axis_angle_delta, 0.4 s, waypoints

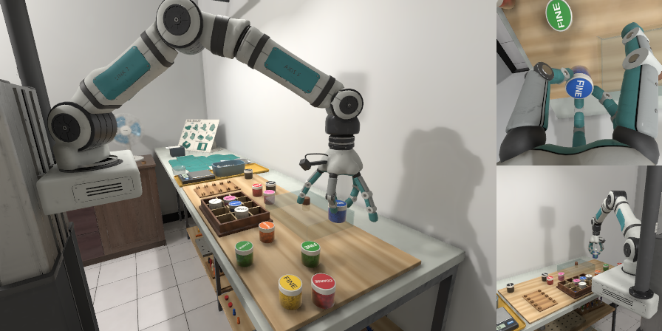R 611 -346 1000, 0 0 -100, 92 39 0, 41, tips 0 -29 146, 92 -30 144, 17 23 146, -17 22 146, -90 -29 145. Base. Camera 138 -745 1264, 45 85 -25, 88 -48 -4

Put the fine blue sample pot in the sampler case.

position: -3.5 6.8 0.4; rotation: 0.06 0.12 -0.99 0.5; gripper: 2.6; thumb: 0.0 1.0 -0.5; index: -0.2 0.1 0.1; middle: -0.6 -0.7 -0.4; ring: 0.6 -0.7 -0.4; little: 0.0 0.0 0.0
